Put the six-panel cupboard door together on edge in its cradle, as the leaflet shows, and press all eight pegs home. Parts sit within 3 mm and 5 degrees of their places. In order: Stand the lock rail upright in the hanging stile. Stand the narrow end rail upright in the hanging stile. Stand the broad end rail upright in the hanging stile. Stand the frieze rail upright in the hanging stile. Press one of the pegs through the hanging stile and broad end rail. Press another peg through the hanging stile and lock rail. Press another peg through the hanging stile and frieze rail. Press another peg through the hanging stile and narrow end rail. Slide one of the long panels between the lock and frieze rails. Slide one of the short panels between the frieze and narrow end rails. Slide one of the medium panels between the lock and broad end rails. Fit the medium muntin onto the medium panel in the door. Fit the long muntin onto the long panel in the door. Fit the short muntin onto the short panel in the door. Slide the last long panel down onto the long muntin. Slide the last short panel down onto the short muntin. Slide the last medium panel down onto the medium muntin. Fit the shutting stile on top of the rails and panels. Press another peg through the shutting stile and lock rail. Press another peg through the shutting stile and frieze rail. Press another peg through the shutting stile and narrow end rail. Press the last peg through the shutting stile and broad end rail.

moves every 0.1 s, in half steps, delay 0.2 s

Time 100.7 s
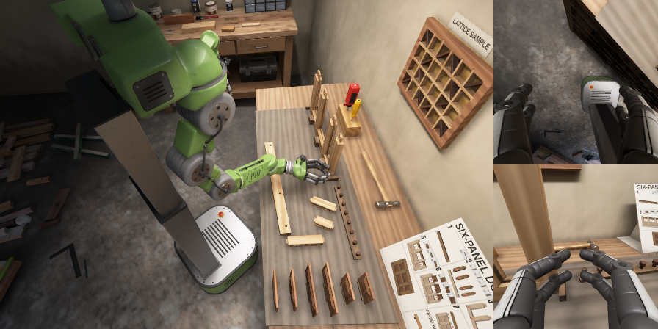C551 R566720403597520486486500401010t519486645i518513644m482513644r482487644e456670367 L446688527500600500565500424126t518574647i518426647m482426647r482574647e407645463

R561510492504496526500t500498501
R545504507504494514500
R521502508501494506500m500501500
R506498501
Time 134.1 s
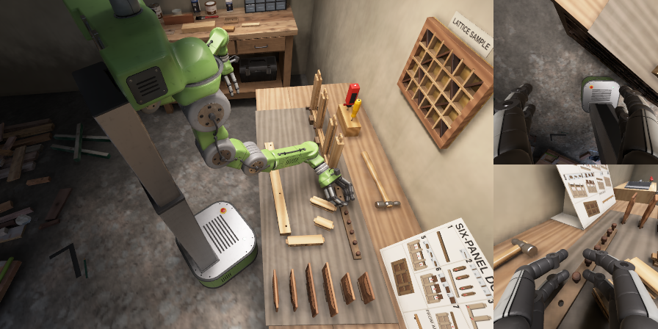C551 R581730377554542427420500441022t519481646i518519647m482518646r482481647e485670391 L456688532500600500558500419126t518574647i518426647m482426647r482574647e412646472

Rt500502500i500497500m500497500r500504500
Rt500505500i500495500m500495500r500506500
Ri500495500
Rt500505500i500495500m500495500r500506500
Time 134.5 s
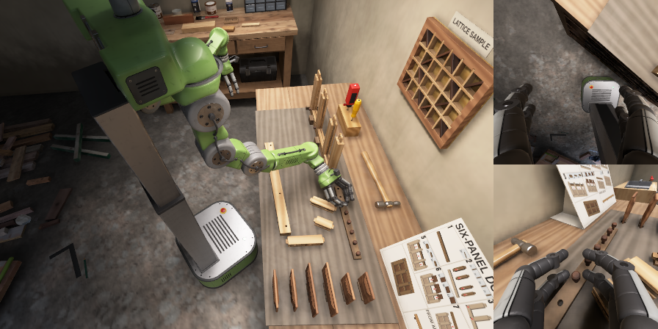C551 R581730377554542427420500440019t519482646i518518647m482517647r482483647e485670391 L456688532500600500558500419126t518574647i518426647m482426647r482574647e412646471

Rt500505500i500495500m500498500r500503500
Rt500505500i500495500m500500499r500501499
Rt500505500i500494500m500500499
Rt500505500i500494500
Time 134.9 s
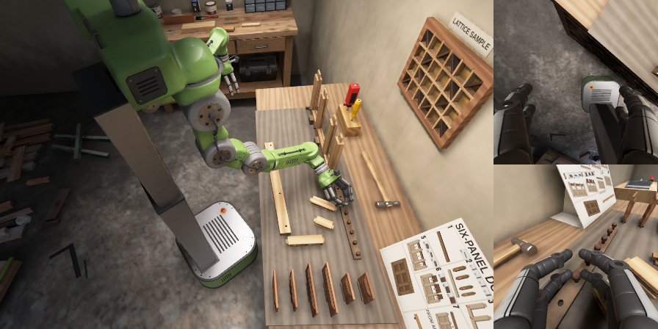C551 R581730377554542427420500440007t519489646i518512647m482515647r482486648e485670391 L456688532500600500558500419126t518574647i518426647m482426647r482574647e412646472

Rt500505500i500495500
Rt500501499i500496498m500496499r500505499
Rt500505497i500491495m500490497r500511496
Rt500509494i500484491m500483493r500518492
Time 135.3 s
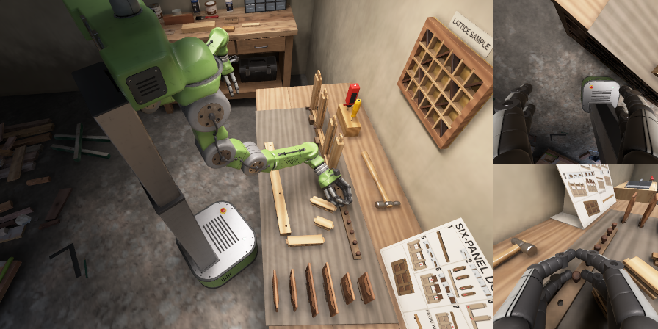C551 R581730377554542427420500440000t519494647i518507648m482515646r482486647e485670391 L456688532500600500558500419126t518574647i518426647m482426647r482574647e412646471

Rt500512494i500482490m500480491r500520491
hold
Rr500519491
hold
